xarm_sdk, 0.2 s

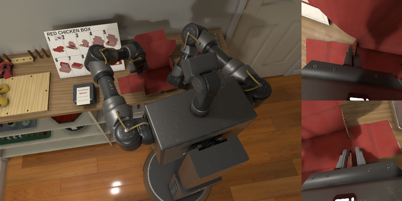R 480 -119 27, 68 -5 -73, -6 -100 0, 24. L 581 88 33, 27 -3 -96, -9 -100 1, 2. Base. Camera -205 249 1226, 43 -13 -90, -33 -94 -3
right.set_servo_cartesian([480.2, -118.8, 27.0, 179.7, -43.3, -3.4])
right.set_gripper_position(187)
left.set_servo_cartesian([581.0, 88.0, 33.1, 179.6, -15.5, -4.9])
left.set_gripper_position(19)
base.move(0.0, 0.0, 0.0)

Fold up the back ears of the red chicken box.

right.set_servo_cartesian([493.5, -119.5, 29.0, 179.7, -42.3, -3.4])
left.set_servo_cartesian([580.8, 88.0, 31.9, 179.6, -17.0, -4.5])
left.set_gripper_position(0)
base.move(-0.1, 0.0, 0.0)
